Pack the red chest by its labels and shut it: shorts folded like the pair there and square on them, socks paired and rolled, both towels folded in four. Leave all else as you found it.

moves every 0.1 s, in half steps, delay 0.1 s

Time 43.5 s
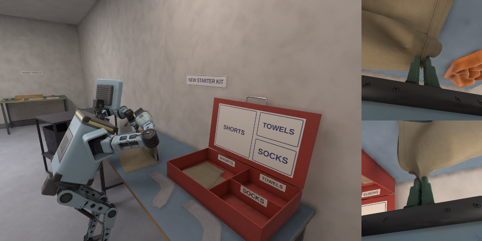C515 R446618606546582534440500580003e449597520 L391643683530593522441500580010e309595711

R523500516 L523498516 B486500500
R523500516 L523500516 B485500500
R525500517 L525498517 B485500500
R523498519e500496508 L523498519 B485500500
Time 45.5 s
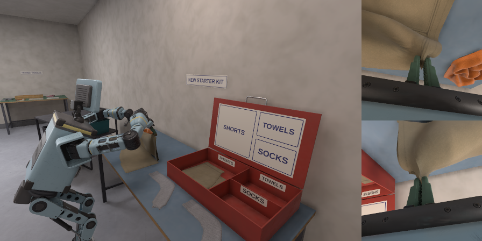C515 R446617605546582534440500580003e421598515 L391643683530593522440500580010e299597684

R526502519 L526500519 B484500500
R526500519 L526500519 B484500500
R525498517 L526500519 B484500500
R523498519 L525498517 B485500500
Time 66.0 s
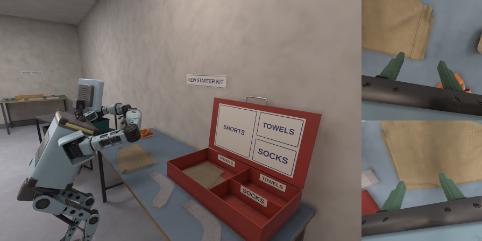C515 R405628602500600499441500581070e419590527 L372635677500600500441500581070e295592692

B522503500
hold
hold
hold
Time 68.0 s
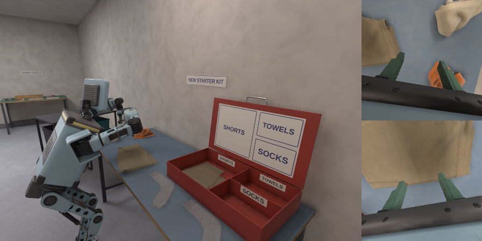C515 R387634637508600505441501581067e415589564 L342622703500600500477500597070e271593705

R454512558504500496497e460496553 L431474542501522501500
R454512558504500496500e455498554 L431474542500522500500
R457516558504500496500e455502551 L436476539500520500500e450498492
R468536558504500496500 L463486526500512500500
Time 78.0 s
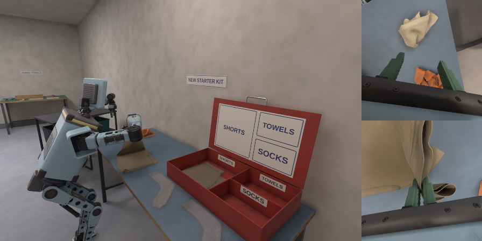C515 R397644635499597526442478578008e418600548 L314615731500600500498500600070e246594721

R533494452507500507500e500508435
R532504456507500507500
R532510456506500508500
R534510458506500508500
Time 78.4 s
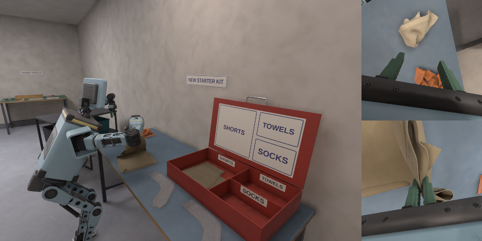C515 R404642625494595532443471577008e419602533 L314615731500600500498500600070e246594721

R532508459507498507500
R531508458507498507500
R532508456506500508500
R532508456506500508500
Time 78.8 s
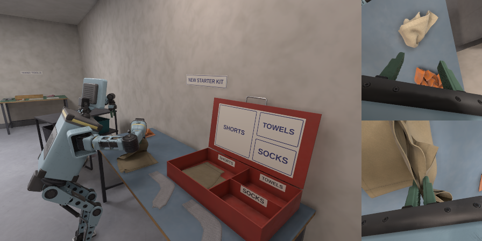C515 R411644615488592536444464575008e417607520 L314615731500600500498500600070e246594721

R531508458507500507500
R531510458507500507500
R530518459507500507500
R528524463507500507500
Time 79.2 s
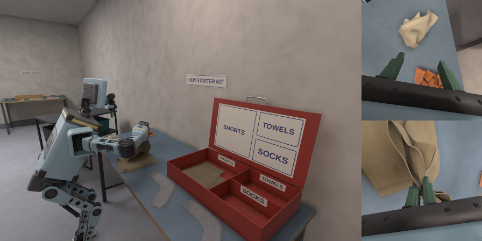C515 R419646605483590541446457573008e414610509 L314615731500600500498500600070e246594721

R527528465507498507500
R527530465506498508500
R527528465506500505500e486504474
R525528464506500505500
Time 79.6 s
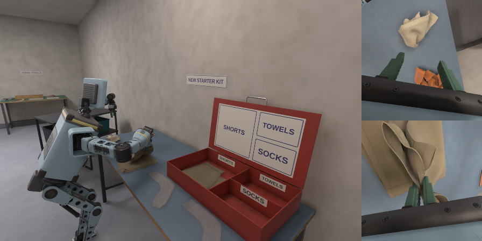C515 R425653597478586545448450570007e410613501 L314615731500600500498500600070e246594721

R527528462507500507500
R528530463507500507500
R527530465506498505500
R524526468506498505500
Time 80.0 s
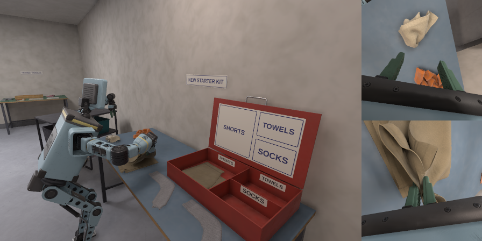C515 R431659589474583550451444567007e407615496 L314615731500600500498500600070e246595721

R516516480
hold
R500500500
hold
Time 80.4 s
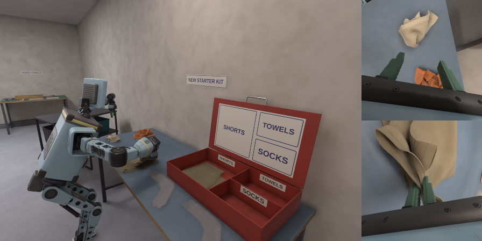C515 R434663585471581551452441565007e406616494 L314615731500600500498500600070e246595721

hold
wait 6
R500500500501500501500
hold
hold
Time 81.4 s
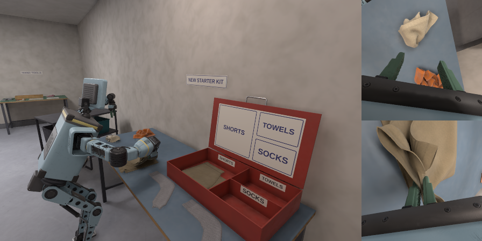C515 R434663585471581552452441565007e406616494 L314615731500600500498500600070e246595721

hold
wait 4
R508510488503500503500
R515524478506500505500
R519528474506500505500
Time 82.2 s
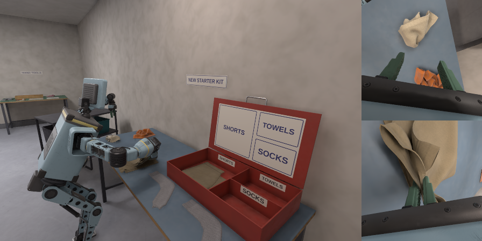C515 R435665583470579553453439564007e406617493 L314615731500600500498500600070e246595721

R520528475507500504500
R516526480507500504500
R512526484504500504500
R511524485503500503500
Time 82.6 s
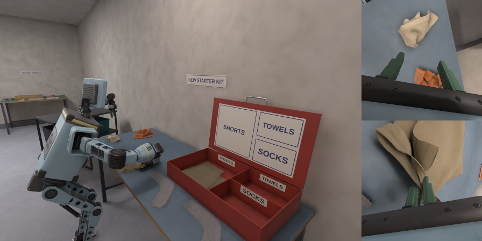C515 R439670579467576556455435561007e405619492 L314615731500600500498500600070e246595721

R509522487
R507514493501502501500
hold
R500500500500500500500
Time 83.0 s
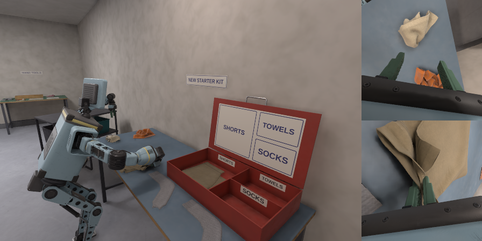C515 R441675576466574558456433560007e405620492 L314615731500600500498500600070e246595721

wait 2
R499498501500500500504
R496494504500500500516
R496492504
R496494504500500500512
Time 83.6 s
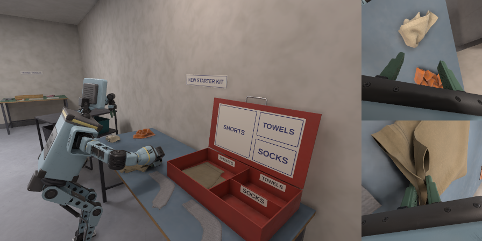C515 R440674576466574558456433560024e405620492 L314615731500600500498500600070e246595721

R496494507
R499494504
R505496491494500495500
R513498480485500489500
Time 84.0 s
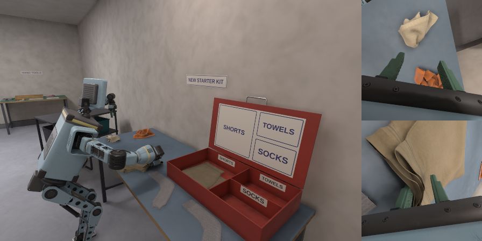C515 R439673578466574558456433560036e405620492 L314615731500600500498500600070e246595721

R517500475482500487500
R517500475482500487500
R517500475483500489500
R516496477481500488507e503488503
